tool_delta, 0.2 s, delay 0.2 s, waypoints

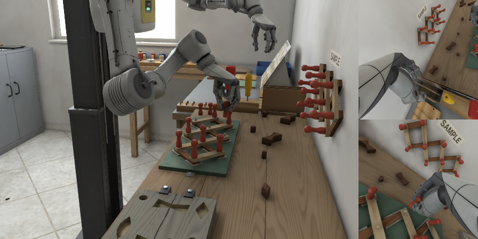R 157 313 1037, 2 100 -6, 93 -4 -37, 4, tips 17 40 134, 26 61 135, 7 59 135, -11 46 61. L 359 167 1429, 0 100 0, -60 0 80, 46, tips 13 -20 134, 26 -82 135, 6 -81 135, -11 -43 71. Camera 1275, 0 33 95, 100 0 0

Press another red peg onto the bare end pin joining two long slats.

R491500541500499502496t500507498i499496499m500499500r500501499 L499500500500500500501t500500500i500500500m500500500r500500499
